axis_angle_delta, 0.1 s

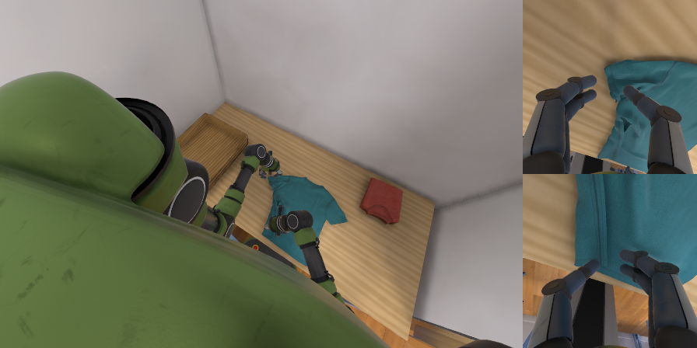R 250 54 62, 3 -2 -100, 49 -87 3, 27, tips 0 -23 145, 12 22 146, -12 21 146. L 471 232 69, 3 1 -100, 46 -89 1, 37, tips 0 28 146, 12 -27 146, -12 -27 147. Base. Camera 85 35 935, 38 25 -89, 55 -84 0

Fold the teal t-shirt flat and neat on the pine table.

right position: -0.4 0.6 0.0; rotation: 0.48 0.70 -0.53 1.9; gripper: 2.7; thumb: 0.0 -0.1 0.0; index: 0.0 0.0 0.0; middle: 0.0 0.0 0.0
left position: -0.3 0.1 -0.1; rotation: -0.03 0.17 0.98 8.1; thumb: 0.0 0.0 0.0; index: 0.0 -0.1 0.0; middle: 0.0 0.0 0.0
base: 0.0 0.0 0.0
